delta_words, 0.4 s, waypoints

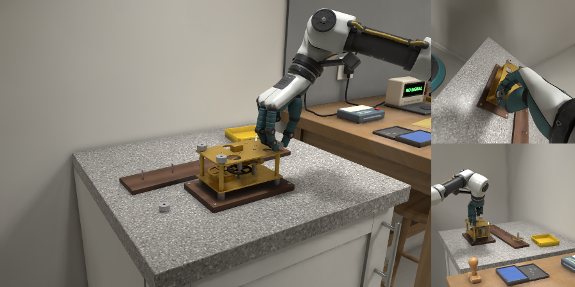R 131 252 743, 0 100 0, -89 0 -45, 12, tips 14 34 124, 24 62 125, 6 60 124, -10 40 57, -21 41 52. Base. Camera 1227, 0 32 95, 100 0 0

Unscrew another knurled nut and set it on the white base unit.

R left 2 up 1 near 1 ccw 26 close 12t501502499i499498500m500499499r499501499l500500500 B500500500
